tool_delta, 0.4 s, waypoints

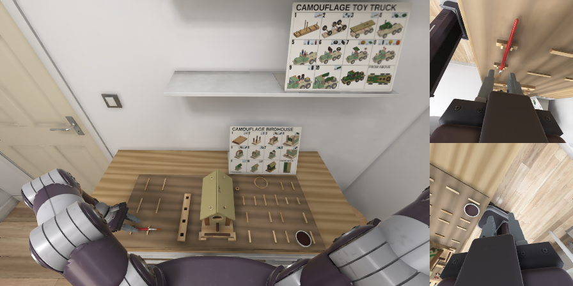R 533 664 175, 0 100 0, 66 0 -75, 30. L -361 798 295, 57 82 0, 1 0 100, 30. Base. Camera 869, 0 69 73, 100 0 0

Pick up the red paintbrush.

R500500500 L523501536500501500500 B500500500
